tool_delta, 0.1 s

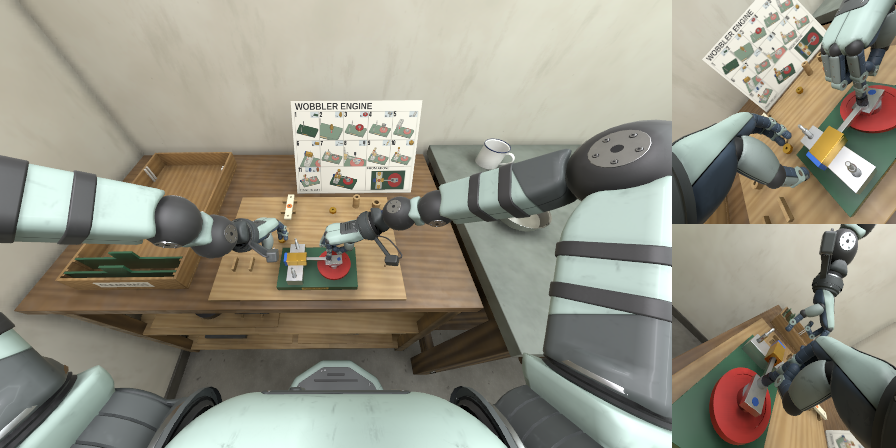R -15 494 282, -32 95 -2, -95 -32 0, 0, tips 18 37 68, 15 40 105, 5 37 62, -9 34 56. L -141 473 291, 15 99 -3, -18 0 -98, 43, tips 13 -11 105, 20 -67 106, 5 -68 105, -8 -34 55. Base. Head 0 53. Camera 596, 0 80 60, 100 0 0

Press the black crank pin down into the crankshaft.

R500498504500500500500t500500500i500501500m500500500r500500500 L500500500500500500501t500500500i500500500m500500500r500500500 B500500500
